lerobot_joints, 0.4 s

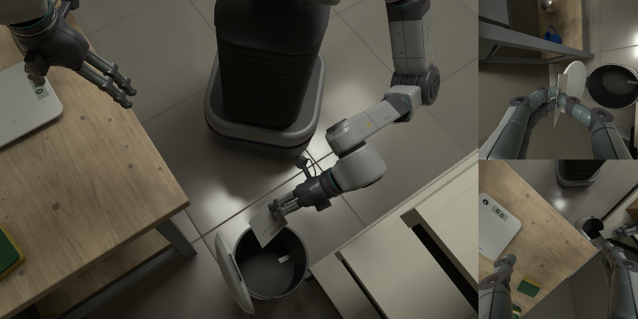R joints 159 39 -121 74 -55 104 119, 611 -240 1118, 0 0 -100, 0 100 0, 126, tips 0 -75 146, 12 74 147, -12 74 147. L joints 40 28 -25 118 54 -78 -13, 657 113 754, 35 -61 -71, -43 57 -70, 0, tips 0 6 143, 12 -4 146, -12 -4 146. Torso joints 105. Camera 879 70 1654, -35 -7 -94, -20 98 0
{"right_j1.pos": 158.9, "right_j2.pos": 38.5, "right_j3.pos": -120.8, "right_j4.pos": 74.1, "right_j5.pos": -55.4, "right_j6.pos": 103.7, "right_j7.pos": 119.2, "right_grip.pos": 100, "right_thumb_x.pos": 0.0, "right_thumb_y.pos": -74.9, "right_thumb_z.pos": 145.6, "right_index_x.pos": 11.5, "right_index_y.pos": 73.6, "right_index_z.pos": 146.7, "right_middle_x.pos": -11.5, "right_middle_y.pos": 73.6, "right_middle_z.pos": 146.7, "left_j1.pos": 39.9, "left_j2.pos": 28.3, "left_j3.pos": -24.6, "left_j4.pos": 118.0, "left_j5.pos": 54.3, "left_j6.pos": -78.1, "left_j7.pos": -13.5, "left_grip.pos": 0, "left_thumb_x.pos": 0.0, "left_thumb_y.pos": 6.4, "left_thumb_z.pos": 142.7, "left_index_x.pos": 11.5, "left_index_y.pos": -4.2, "left_index_z.pos": 145.7, "left_middle_x.pos": -11.5, "left_middle_y.pos": -4.3, "left_middle_z.pos": 145.8, "t1.pos": 105.5}

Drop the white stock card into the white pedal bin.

{"right_j1.pos": 158.9, "right_j2.pos": 38.5, "right_j3.pos": -120.8, "right_j4.pos": 74.1, "right_j5.pos": -55.4, "right_j6.pos": 103.7, "right_j7.pos": 119.2, "right_grip.pos": 100, "right_thumb_x.pos": 0.0, "right_thumb_y.pos": -74.9, "right_thumb_z.pos": 145.6, "right_index_x.pos": 11.5, "right_index_y.pos": 73.6, "right_index_z.pos": 146.8, "right_middle_x.pos": -11.5, "right_middle_y.pos": 73.6, "right_middle_z.pos": 146.8, "left_j1.pos": 34.1, "left_j2.pos": 28.3, "left_j3.pos": -26.5, "left_j4.pos": 110.1, "left_j5.pos": 48.8, "left_j6.pos": -70.1, "left_j7.pos": -19.2, "left_grip.pos": 0, "left_thumb_x.pos": 0.0, "left_thumb_y.pos": -15.3, "left_thumb_z.pos": 130.4, "left_index_x.pos": 11.5, "left_index_y.pos": 20.1, "left_index_z.pos": 131.2, "left_middle_x.pos": -11.5, "left_middle_y.pos": 19.1, "left_middle_z.pos": 132.1, "t1.pos": 105.4}
